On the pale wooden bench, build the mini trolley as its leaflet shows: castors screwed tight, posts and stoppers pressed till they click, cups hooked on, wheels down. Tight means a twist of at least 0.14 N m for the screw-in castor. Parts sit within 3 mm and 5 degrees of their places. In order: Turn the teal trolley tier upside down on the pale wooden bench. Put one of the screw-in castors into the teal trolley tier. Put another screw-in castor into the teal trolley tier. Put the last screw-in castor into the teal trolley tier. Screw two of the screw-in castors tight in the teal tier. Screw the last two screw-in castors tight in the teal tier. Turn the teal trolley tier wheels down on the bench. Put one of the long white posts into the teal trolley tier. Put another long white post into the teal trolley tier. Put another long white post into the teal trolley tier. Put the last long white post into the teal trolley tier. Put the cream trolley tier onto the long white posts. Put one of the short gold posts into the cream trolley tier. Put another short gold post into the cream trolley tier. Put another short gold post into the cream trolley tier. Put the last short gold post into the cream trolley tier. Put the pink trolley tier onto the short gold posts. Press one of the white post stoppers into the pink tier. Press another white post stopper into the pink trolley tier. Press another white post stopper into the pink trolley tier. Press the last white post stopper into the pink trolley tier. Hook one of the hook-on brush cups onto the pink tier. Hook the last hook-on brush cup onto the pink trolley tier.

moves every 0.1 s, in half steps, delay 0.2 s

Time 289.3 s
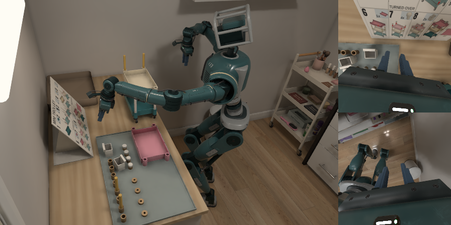C538 R539711657500600500473500596034e573670721 L424723513468595495484500599028e513673493

B516520570
B516521574
B515520572
B515519567
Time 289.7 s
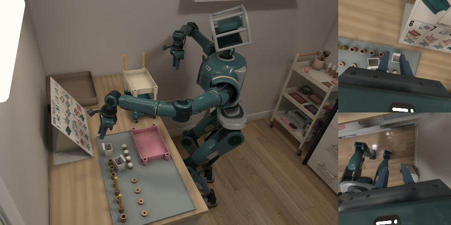C538 R521711639500600500456500590034e544670708 L433723478469595489467500594028e524673474

B513516557
B510512544
B506508530
B503504514
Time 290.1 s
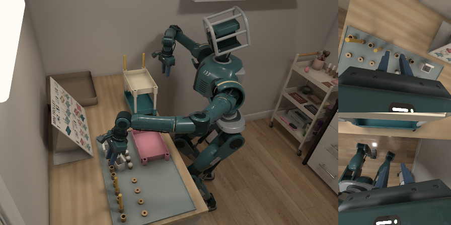C538 R506711616500600500440500580034e515670689 L450723441472595484450500586028e541673455

hold
hold
hold
hold
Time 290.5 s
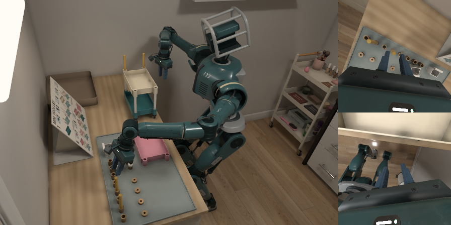C538 R503711609500600500435500576034e508670682 L457723431473595483445500583028e546674450

hold
hold
L501502498
L503510499
L503516499
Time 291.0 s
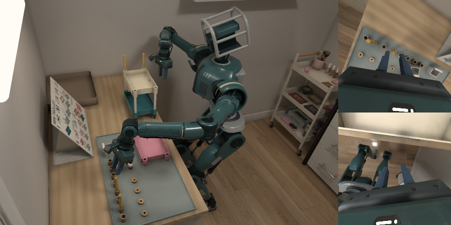C538 R503711609500600500436500576034e508670682 L457723431473595482445500583028e546673450

L503520499
L501520498
L501520498
L500514500
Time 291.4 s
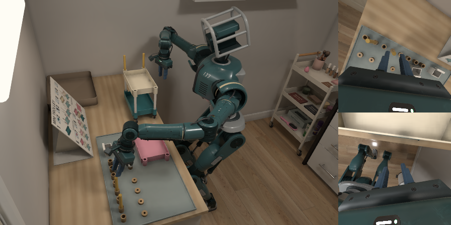C538 R503711609500600500436500576034e508670682 L457726431473595482445500583028e547675449

L500508500
hold
hold
hold
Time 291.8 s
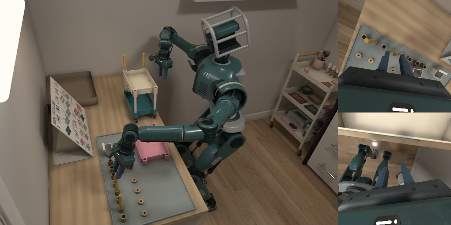C538 R503711609500600500436500576034e508670682 L457729431473595482445500583028e547676449

hold
hold
hold
L499500502
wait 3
L499508502498498499497
L497518501
L497534501
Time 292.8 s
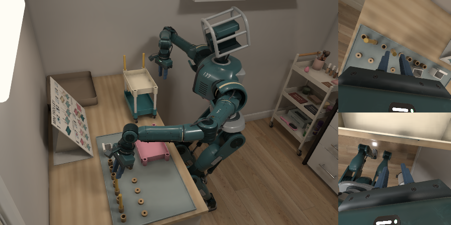C538 R503711609500600500436500576034e508670682 L457729431473595482445500583028e547676449

L498544499
L498544499
L500536500
L500524500
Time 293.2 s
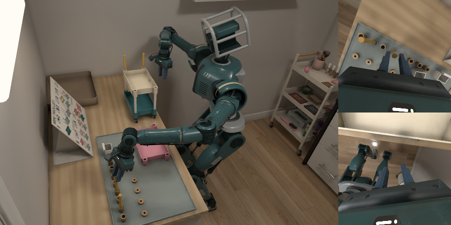C538 R503711609500600500436500576034e508670682 L456736431474595481444501583025e546678450

L500514500
L500506500
L500502500
L501500498500500500475
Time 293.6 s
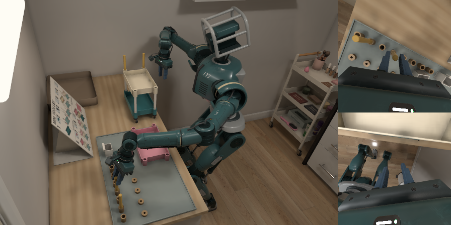C538 R503711609500600500436500576034e508670682 L456741431474595481444501583025e545680450

hold
hold
hold
hold
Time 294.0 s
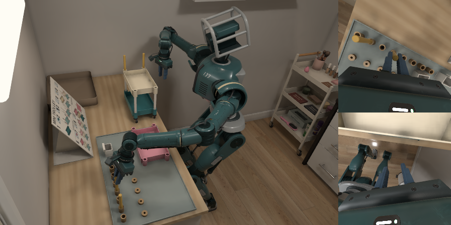C538 R503711609500600500436500576034e508670682 L456741431474595481444501583013e545680450

hold
L500490500
L500480500
L499460502
L501444503
L501432507500502500500
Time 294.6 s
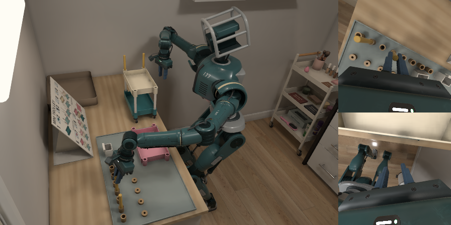C538 R503711609500600500436500576034e508670682 L456739431473595481444501583013e545680450

L502426514500504500500
L503430535500508500500
L505440558500512500500
L508448584500518500500
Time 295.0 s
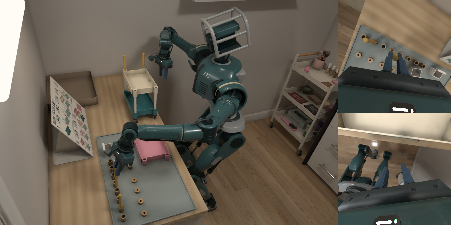C538 R503711609500600500436500576034e508670682 L457726433473595482445500584013e546675450

L511454601500522500500e512474499
L511458610500522500500
L511460610500522500500
L510458612502524501500
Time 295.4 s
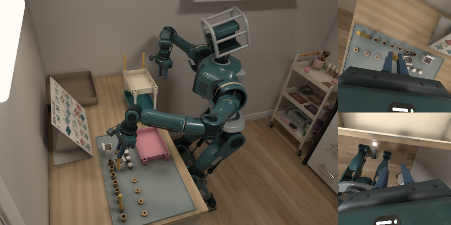C538 R503711609500600500436500576034e508670682 L458714449470594485455501590013e549670449

L510458612503524499500
L512458613501524498500
L512460613500524500500e479472521
L513460611500524500500e477470524
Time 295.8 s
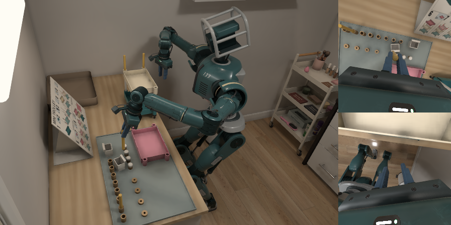C538 R503711609500600500436500576034e508670682 L460706471468594490471500596013e547666451

L511460610502524501500e473470529
L512458613502524501500
L512458613500524500500
L512458613500524500500
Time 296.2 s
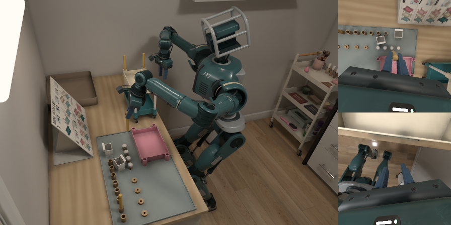C538 R503711609500600500435500576034e508670682 L463697494467594495487500599013e542660456

L512460613500524500500
L512458613502524501500
L513458611502522501500
L513458611500522500500
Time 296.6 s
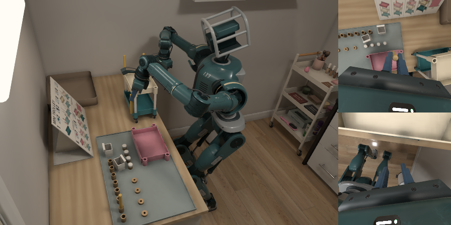C538 R503711609500600500436500576034e508670682 L465689518466594501505501600013e535654465

L513460611500524500500e471468568
L512466604502524501500e475472566
L510474594502520501500e478480558
L509492573502516501500e483488545
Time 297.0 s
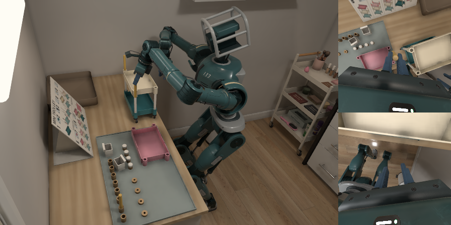C538 R503711609500600500436500576034e508670682 L468680541467594507521501598013e528648478

L506508552500510500500e485500531
L503516526e492506512
L500516509500502500500
L500510500
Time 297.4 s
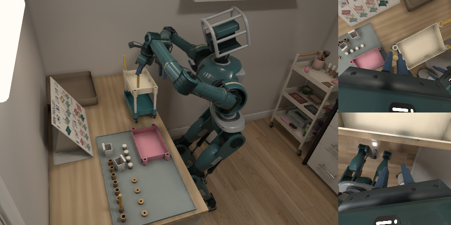C538 R503711609500600500436500576034e508670682 L469678557468594511532500595013e524645488

hold
hold
hold
hold
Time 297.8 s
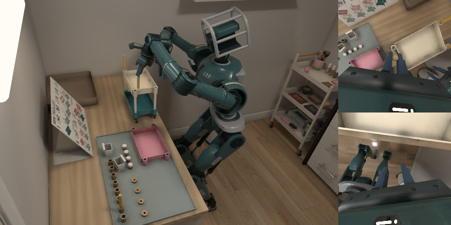C538 R503711609500600500436500576034e508670682 L469680558468594511533500594013e523646488

L496504500
L490508502
L484514506
L481516506
L484514506
L488510503501500498500
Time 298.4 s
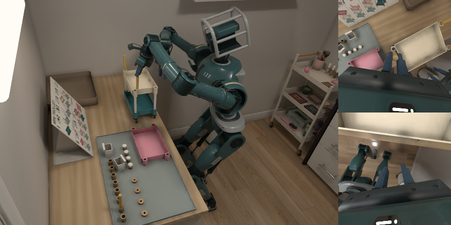C538 R503711609500600500436500576034e508670682 L468681558468594511533500594013e522647489

L493508501
L497508501500500500500
L499508502
L500510500
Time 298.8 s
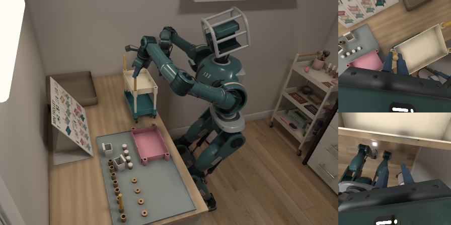C538 R503711609500600500436500576034e508670682 L465684559469594511533500594013e521648490

L500512500
L500512500
hold
hold
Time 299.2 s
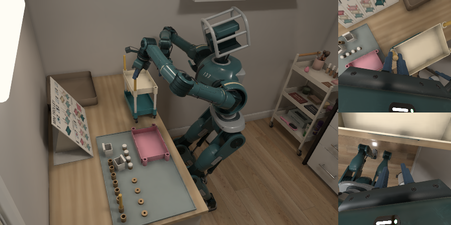C538 R503711609500600500436500576034e508670682 L465686559468594511533500594013e521649490

hold
L501508498
L501514498
L500518500
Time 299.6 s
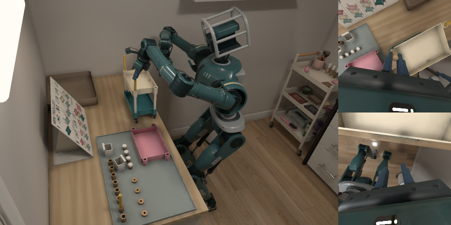C538 R503711609500600500436500576034e508670682 L465687559468594511533500594013e521649490

L500518500498500499500
L500522500
L500528500
hold
